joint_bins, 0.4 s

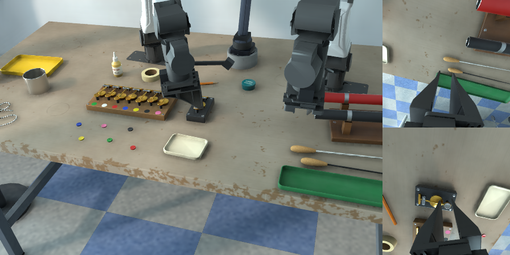R joints 39 24 93 61 86 101, 330 -12 50, -1 8 -100, 88 47 3, 24. L joints 3 21 78 80 87 13, 385 264 126, 0 -5 -100, -16 99 -5, 27. Camera 1178 378 690, -71 -35 -61, -40 92 -7

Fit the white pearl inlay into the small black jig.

127 128 126 131 128 128 143 128 128 128 128 128 128 92
